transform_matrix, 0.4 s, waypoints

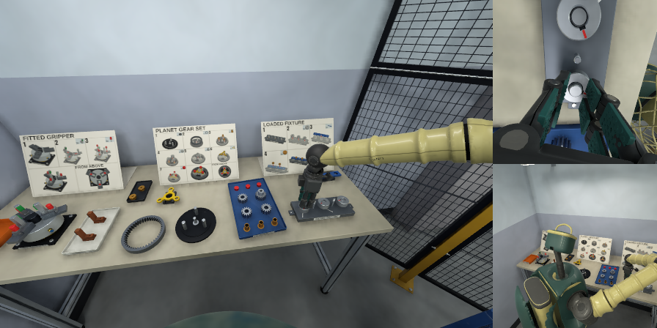R 701 0 75, -1 0 -100, -96 -28 1, 25. Head 23 37. Camera 131 34 655, 74 31 -60, 39 -92 0
matrix: 0.281 -0.960 -0.009 0.701 -0.960 -0.281 0.000 0.000 -0.003 0.008 -1.000 0.075; gripper: 0.025
head: 0.400 0.641

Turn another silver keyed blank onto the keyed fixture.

matrix: 0.445 -0.896 -0.006 0.712 -0.896 -0.445 0.000 -0.018 -0.003 0.005 -1.000 0.112
